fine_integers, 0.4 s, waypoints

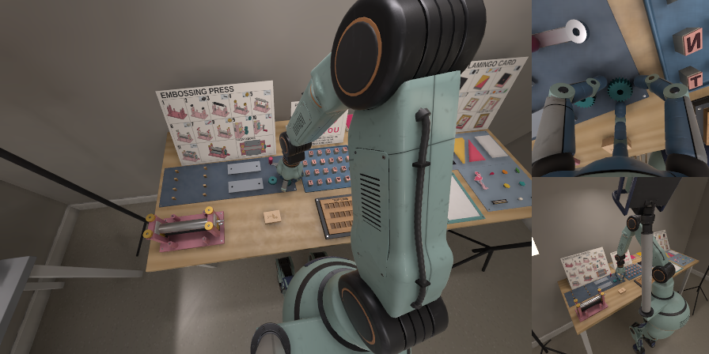R 370 67 15, -1 -1 -100, -85 -53 1, 45, tips 0 -30 146, 26 15 147, -26 15 147. Base. Camera 37 201 694, 47 -7 -88, -14 -99 0
36970,6659,1520,27421,-15147,-37,4458,0,-3001,14648,2640,1525,14687,-2626,1526,14655,0,0,0

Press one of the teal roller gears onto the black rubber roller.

36971,6660,1526,27421,-15148,-37,1484,0,-1492,14301,929,490,14154,-974,591,14127,-3,1,-1
